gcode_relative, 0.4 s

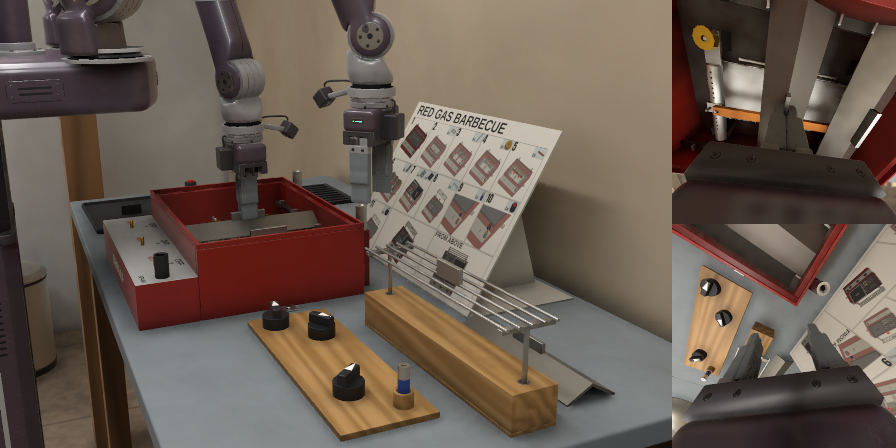R 402 -383 179, 0 0 -100, 76 65 0, 64. L 276 -155 107, 2 1 -100, 0 -100 -1, 5. Base. Camera -83 -1396 439, 37 89 -27, 92 -39 -2

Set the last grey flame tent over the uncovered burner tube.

T2 G91 G1 X-0.1 Y0.0 Z0.0 A-0.1 B-0.5 C0.0 S18.2
